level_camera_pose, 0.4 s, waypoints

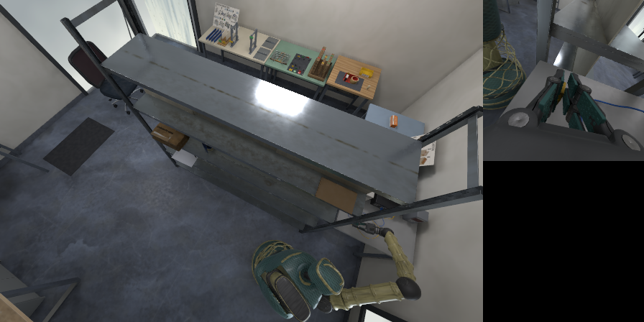R 1032 1707 171, -81 48 35, 39 -2 92, 10. Base. Camera 1776, 1 91 42, 100 -2 0
R758927293419548535539498592010 B500500500

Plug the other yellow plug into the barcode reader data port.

R783925290453573550557482580000
